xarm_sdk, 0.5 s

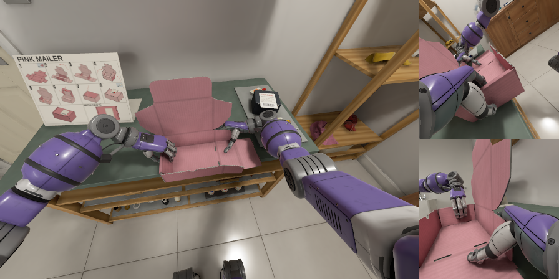R 540 -105 770, -36 66 -66, 62 70 37, 82, tips 34 3 125, 19 101 125, 4 97 125, -12 94 122. L 479 116 787, 0 -11 -99, -2 99 -11, 25, tips 15 -30 123, 21 -69 126, 4 -70 125, -12 -70 121. Base. Head -9 52. Camera 172 -11 1268, 61 -9 -78, -15 -99 0
right.set_servo_cartesian([540.1, -104.9, 770.3, 150.9, -41.3, 158.7])
right.set_gripper_position(724)
right.move_thumb(33.9, 2.6, 124.9)
right.move_index(19.3, 101.3, 124.7)
right.move_middle(4.1, 97.5, 125.5)
right.move_ring(-12.2, 94.0, 121.6)
left.set_servo_cartesian([478.7, 116.0, 786.9, -173.7, 0.0, -179.0])
left.set_gripper_position(220)
left.move_thumb(15.3, -30.0, 123.0)
left.move_index(21.1, -69.2, 125.6)
left.move_middle(4.1, -70.4, 124.7)
left.move_ring(-12.1, -69.6, 121.1)
base.move(0.0, 0.0, 0.0)
head.move(-8.6, 51.7)

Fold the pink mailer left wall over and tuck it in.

right.set_servo_cartesian([537.3, -104.9, 762.4, 150.1, -40.2, 159.4])
right.set_gripper_position(781)
right.move_thumb(14.8, -5.1, 124.5)
right.move_index(20.9, 98.1, 125.8)
right.move_middle(4.1, 97.6, 125.5)
right.move_ring(-12.2, 93.8, 121.6)
left.set_servo_cartesian([478.9, 117.5, 788.0, -171.0, 0.2, -179.1])
left.set_gripper_position(29)
left.move_thumb(15.8, -40.9, 120.7)
left.move_index(20.4, -57.1, 123.0)
left.move_middle(4.1, -65.1, 124.0)
left.move_ring(-12.1, -68.7, 121.0)
